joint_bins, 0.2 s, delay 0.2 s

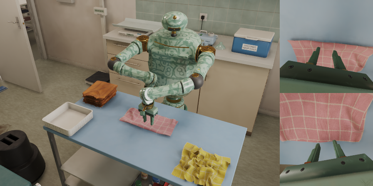R joints 88 17 -95 107 -137 103 42, 412 -17 63, 5 0 -100, 28 -96 2, 41. L joints 91 11 -94 64 -122 102 15, 561 59 63, -8 -1 -100, -11 -99 1, 41. Torso joints 299. Base. Camera 1613 611 1001, -74 -43 -52, -49 87 -2

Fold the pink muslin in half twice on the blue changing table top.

118 120 125 115 121 123 139 96 119 116 127 110 126 122 136 96 128 128 128 128
